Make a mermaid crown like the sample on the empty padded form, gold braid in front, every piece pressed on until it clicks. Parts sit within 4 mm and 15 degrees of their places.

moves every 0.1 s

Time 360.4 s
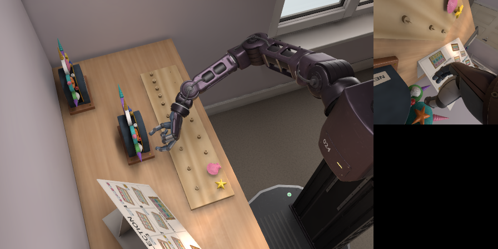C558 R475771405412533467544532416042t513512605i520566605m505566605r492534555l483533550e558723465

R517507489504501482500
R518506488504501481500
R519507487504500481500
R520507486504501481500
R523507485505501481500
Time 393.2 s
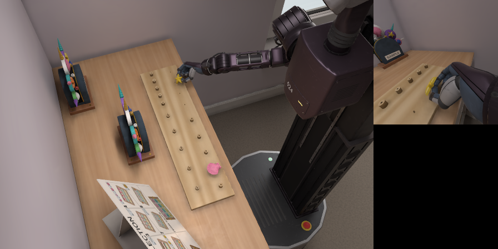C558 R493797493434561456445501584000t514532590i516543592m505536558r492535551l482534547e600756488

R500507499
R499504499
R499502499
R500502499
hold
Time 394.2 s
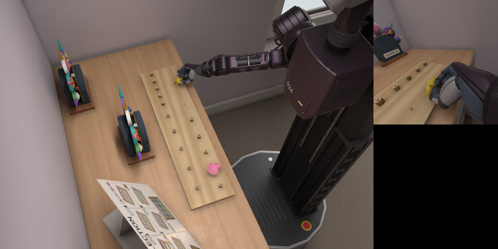C558 R493800493434561456445501584000t514532590i516543592m505536558r492535551l482534547e599756487

Rt500496500i500503500
Rt499487500i498515500m500500502r500500502l500500501
Rt499478503i497526500r500499502
Rt499479503i497524502r500499503l500500501
Rt499486501m500500503l500500501
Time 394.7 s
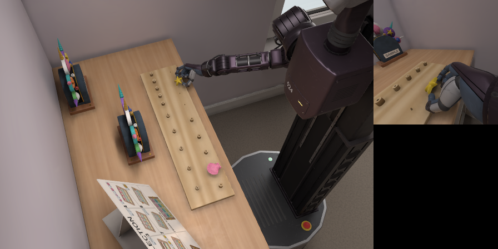C558 R493800493434561456445501584026t513513593i513566593m505536560r492534553l482534548e599756487

Rl500500501
Rr500500502l500500501
R500499499l500500501
R501497500l500499502
R502494501
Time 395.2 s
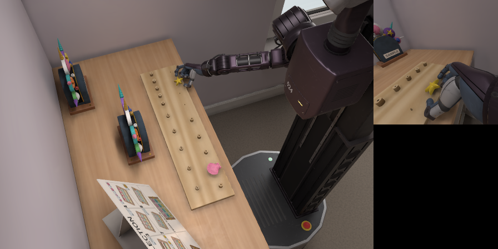C558 R493800494434561456445501584035t513507593i513572594m505536562r492534556l482533550e599756488

R504490501
R505486502e507493509
R507483504e509490512
R507482504e509490511
R504488502e506493507
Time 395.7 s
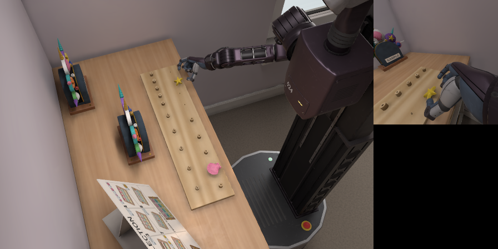C558 R496792496434561456445501584035t513507593i513572594m505536562r492534556l482533550e604752492

R501495500
hold
hold
hold
hold
R501494506501500497500t500506498i500495498
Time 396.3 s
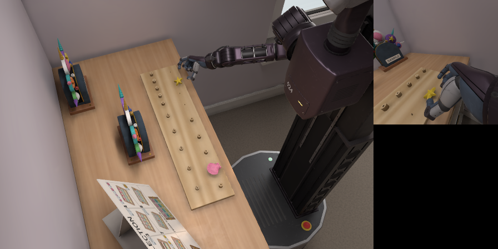C558 R496791496434561456445501584035t513507593i513571594m505536562r492534556l482533550e604751493

R502487514502500494500
R499486527503500489500
R496490538505500484500t501505499i501498499
R495493544507500482500t500501500i500498499
R496495544508501483500t501504500i501496499m500500498r500500498l501500498e474461540
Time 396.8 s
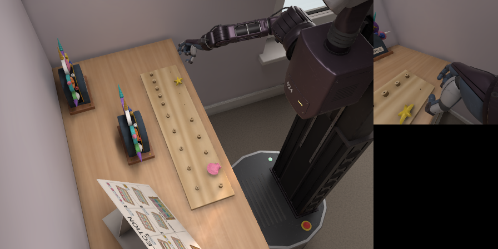C558 R496787512449577461446507584025t513514591i513566591m505536562r492534556l482533550e598737511

R497496535507501486500t500499500i500499500m500501500r499500500l501500500
R498498524505501490500t500502499i500497499m500500499r500500499l500500499
R499499512503501495500t500499500i500499500m500500501r500500501l500500501
R500499504t500502499i500496499m500500499r500500499l500500499
Rt500499500i500499500m500500501r500500501l500500501
Rt500503500i500497500m500500499r500500499l500500499
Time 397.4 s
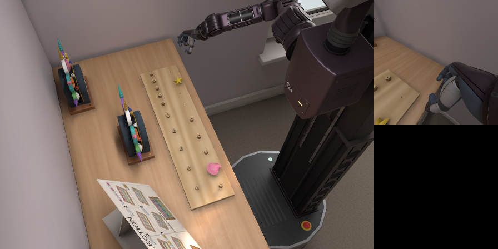C558 R496786524461586468448509585021t513516590i514562591m505537561r492534555l482533549e591728520

Rt501500501i500501501m500500501r500500501l500500501 B500501501
B501508505
Rt500499500 B502520514
B504534523
B505545532
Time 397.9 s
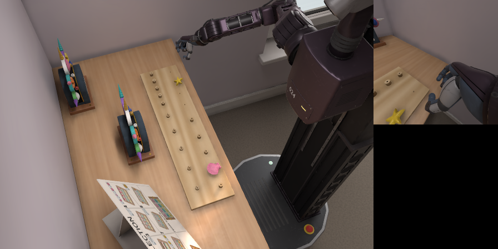C558 R494786513462586466445509583021t514516591i514562591m505537562r492534556l482533550e589728511

B506554538
B506559542
B506561543
B505558540
B505552536
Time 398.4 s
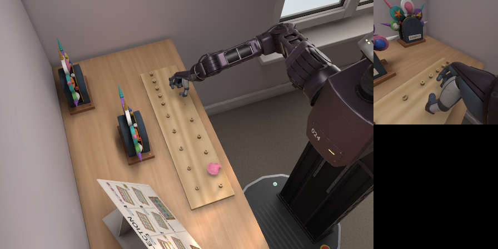C558 R490786463468586461433508574021t513516590i514562591m505537562r492534556l482533550e584728477

B504543531
B503531523
B502517512
hold
hold
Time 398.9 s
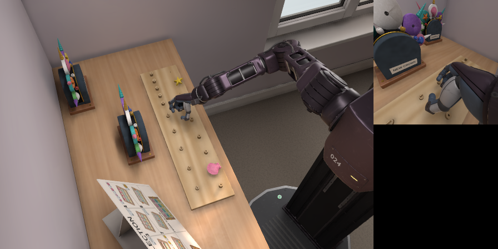C558 R491786441471586459428508569021t513516590i514562591m505537562r492534556l482533550e584728461

hold
hold
hold
hold
hold
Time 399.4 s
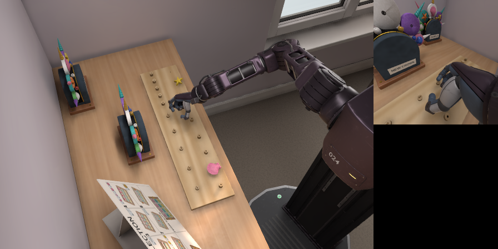C558 R491786441471586459428508569021t513516590i514562591m505537562r492534556l482533550e584728462

hold
R498499508503501497500
R496498517506501494500
R493498528509502491500e484489504
R492498535511503489500e481491502
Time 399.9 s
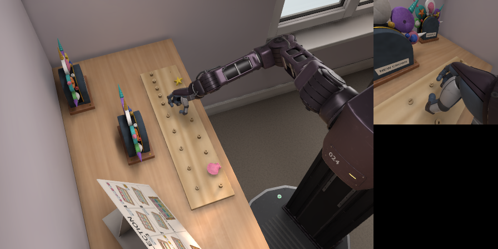C558 R490786449477591466430509571021t513516590i514562591m505537562r492534556l482533550e580724463

R493497538513504487500e480494500
R495498537514504487500e479494499
R496499536514505488500e477489500
R497500535513505488500
R498500534513505488500
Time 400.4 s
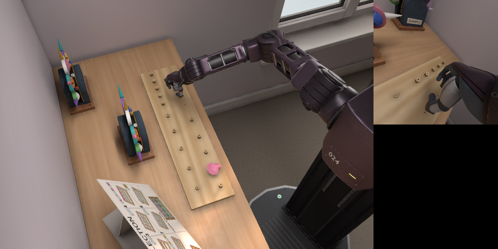C558 R488786470497599489438507578021t513516590i514562591m505537562r492534556l482533550e568719463

R499501532514505488500
R500503529514506488500
R501504527513506488500
R502506525513506488500e469494488
R503508522513506488500e471501484
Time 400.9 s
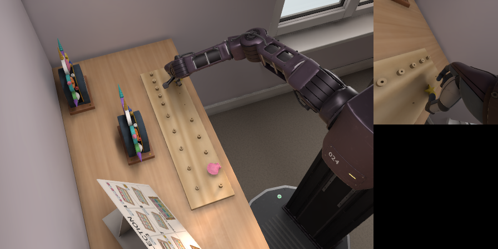C558 R488788487520597512447500585021t513516590i514562591m505537562r492534556l482533550e554715459

R503508516511505490500e479511483
R503509510509504493500e485518484
R503509504506503495500
R502506501504502497500
R502503499
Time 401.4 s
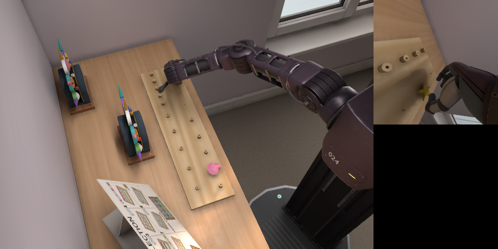C558 R490792493533591524453494588021t513516590i514562591m505537562r492534556l482533550e547721452

R501502498
R501500499
hold
hold
hold
R503505499501500499500
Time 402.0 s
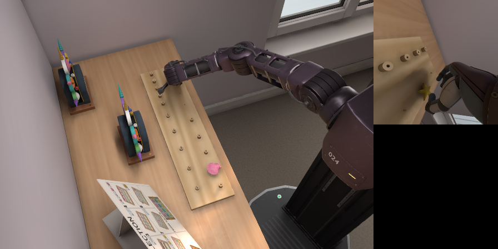C558 R490793493533591524453494588021t513516590i514562591m505537562r492534556l482533550e547722452

R504511500502500499500
R504514500
R504514500
R504512500
R502508500
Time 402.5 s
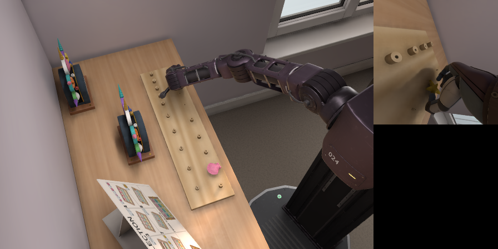C558 R491800493534590525453493588021t513516590i514562591m505537562r492534556l482533550e546727448

R502505499
R502502499
hold
hold
R501499499
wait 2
Rt501505500i501495500
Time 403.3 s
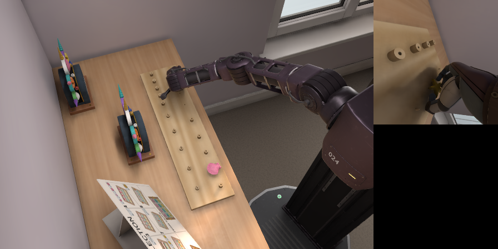C558 R492801494534590525453493588021t513516590i514562591m505537562r492534556l482533550e546728447

hold
Ri500495500
Rt500502500i500495500
Rt500502500i500495500
Rt500498500i501495500
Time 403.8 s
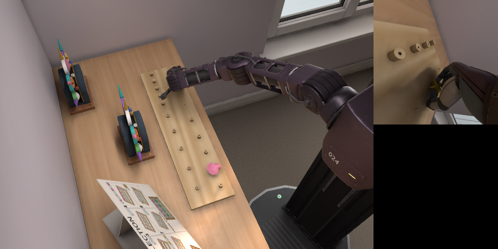C558 R492801494534590525453493588012t514521591i515554592m505537562r492534556l482533550e546728447

Rt500497500i501495500
Rt500498500i500499500
Rt500503499i500498498r500500499l500500499
Rt500506499i500497498m500500497r500500497l501500498
Rt500504499i500498499
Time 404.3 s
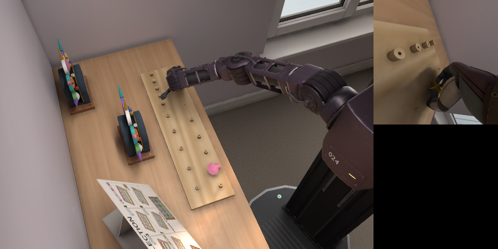C558 R492801494534590525453493588009t514522590i515551591m505537561r492534554l482533549e546728447

R500497499t500503499i500497499l501500498
R500495498t500503499m500500497r500500498l500500498
R499492498i501496499r500500498l500500498
R499490498i501495498m500500497r500500498l500500498
R499489498m500500498r500500498
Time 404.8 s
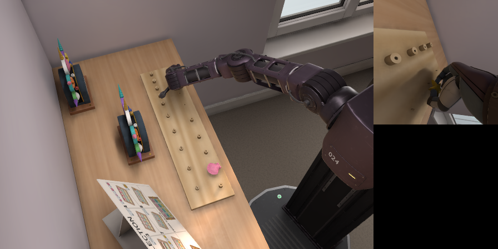C558 R491798493534590526453493588007t514524590i515551592m505537556r492533551l482533546e546726449

R497484496498499499500m500500498l500501498
R493475492495496498500t500502499m500501498r500501498
R490471483491493498500
R486470472488490498500i501494497l500501499
R487475463487489499500t500503499m500500499r499501499
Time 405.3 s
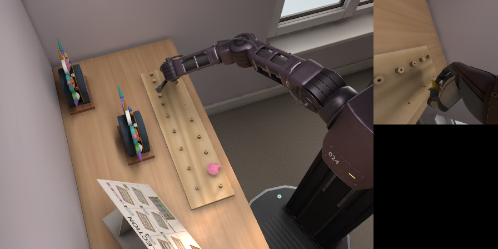C558 R486785484534593517443506582008t514524590i515551592m505538554r492534549l482534544e547716455

R491482457487489501500l500501499
R499490454487489503500m500500499r500501499
R507497452487488505500r500501499
R516504454489488507500
R525510458492489509500
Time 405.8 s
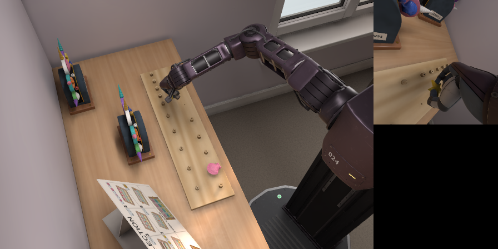C558 R488784460524597503426516565008t514524591i515551592m505538553r492536548l482535543e555712461

R531516463494490511500
R535520468496490512500e544520507
R533520475498491512500
R527517483499493510500
R518513490500495508500
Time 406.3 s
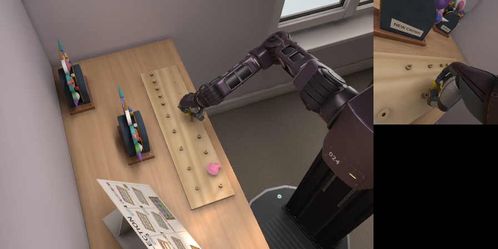C558 R503793447504600501414502552008t514524591i515551592m505538553r492536548l482535543e576722464

R510509495500497505500
R504505498500498502500
R501502499500499501500
R500501499
hold
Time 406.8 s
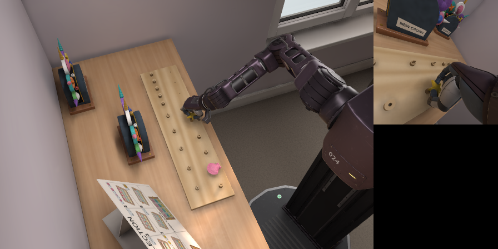C558 R505795446500600502413499549008t514524591i515551592m505538553r492536548l482535543e581725463

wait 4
R499500500
hold
hold
hold
R500500498502502503500
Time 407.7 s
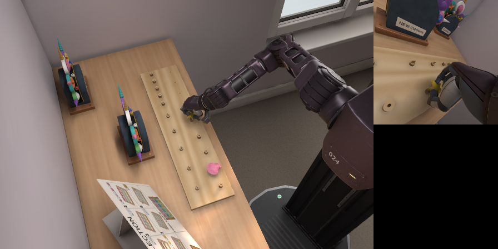C558 R504795446500600502413499549008t514524591i515551592m505538553r492536548l482535543e581725463

R499501498503504506500
R499501498504505507500
R499501498504505507500
R499505498
R500508499e499505497
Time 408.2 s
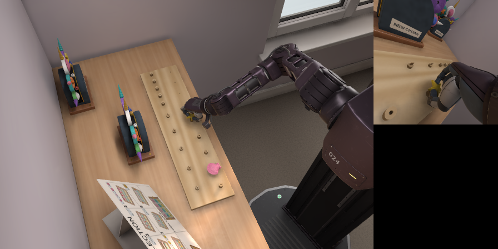C558 R504796446490599507417488555008t514524591i515551592m505538553r492536548l482535543e584732459

R500508499e498502499
R500506499e499502499
R501506500
R501505500
hold
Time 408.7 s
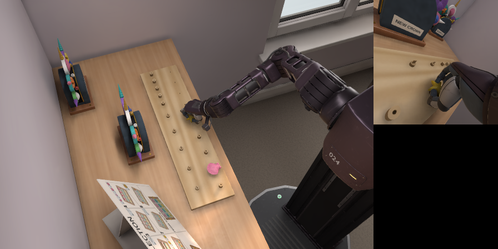C558 R503799446489599507417487555007t514525590i515551591m505538553r492536548l482535543e584733459

R501504500
hold
hold
R501500500
R501498500
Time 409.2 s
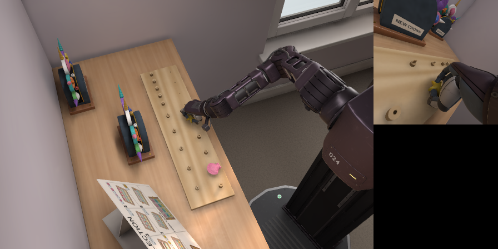C558 R503799446490599507417487555008t514525590i515552591m505538553r492536548l482535543e584733459

R501498499
R501499498
Rt500501500i501495498
R501500499t501500500i500496499m500500501
R502500500m500500502r500500501l500499501
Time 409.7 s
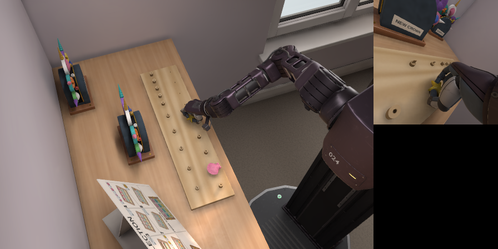C558 R504799446490599507418487555008t514524591i515551592m505538553r492536548l482535543e584733459

Rt500500499i501496498m500499503r500499502l500499502
R501500501
R500500501
R499500501
hold
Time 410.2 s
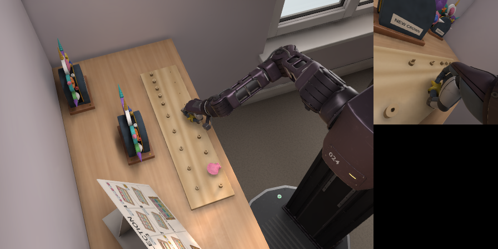C558 R504799446490599507417488555008t515523590i515551591m505537556r492535550l482534545e584732459

R498500500
R498500499
R498500498
R499500497
R499500497
